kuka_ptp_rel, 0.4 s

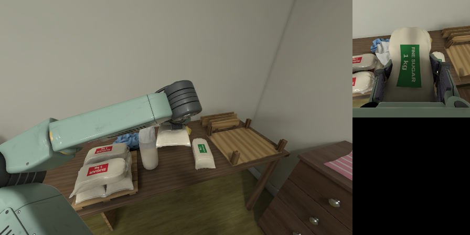R joints -44 110 53 130 100 95 -77, 650 -177 338, 74 -15 -65, -22 -98 -2, 74. Torso joints 601. Base. Camera 241 -34 597, 81 -32 -48, -37 -93 0

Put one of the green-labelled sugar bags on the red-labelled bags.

PTP_REL {A1 -10.85, A2 -5.26, A3 -6.72, A4 -2.16, A5 -2.49, A6 0.32, A7 12.01}
GRIP(70.0)
